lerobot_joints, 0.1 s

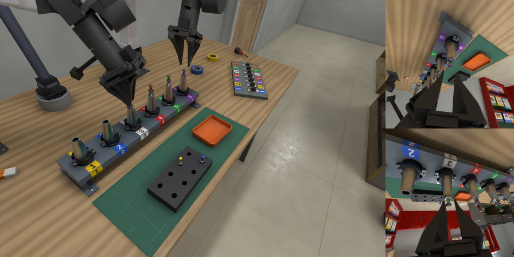R joints 54 16 83 51 104 24, 335 34 144, 49 24 -84, -44 90 0, 21. L joints -2 2 90 81 65 -76, 358 275 171, 12 -42 -90, 97 24 2, 26. Camera 686 -269 472, -32 65 -69, 85 52 9
{"right_j1.pos": 54.0, "right_j2.pos": 16.2, "right_j3.pos": 83.1, "right_j4.pos": 50.6, "right_j5.pos": 104.4, "right_j6.pos": 23.9, "right_grip.pos": 27, "left_j1.pos": -1.6, "left_j2.pos": 2.3, "left_j3.pos": 89.6, "left_j4.pos": 81.1, "left_j5.pos": 65.1, "left_j6.pos": -76.3, "left_grip.pos": 34}

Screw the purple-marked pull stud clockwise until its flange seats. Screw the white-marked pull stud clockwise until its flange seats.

{"right_j1.pos": 50.2, "right_j2.pos": 14.2, "right_j3.pos": 86.1, "right_j4.pos": 46.7, "right_j5.pos": 89.7, "right_j6.pos": 0.2, "right_grip.pos": 27, "left_j1.pos": -1.6, "left_j2.pos": 2.3, "left_j3.pos": 89.6, "left_j4.pos": 81.1, "left_j5.pos": 65.1, "left_j6.pos": -76.3, "left_grip.pos": 34}
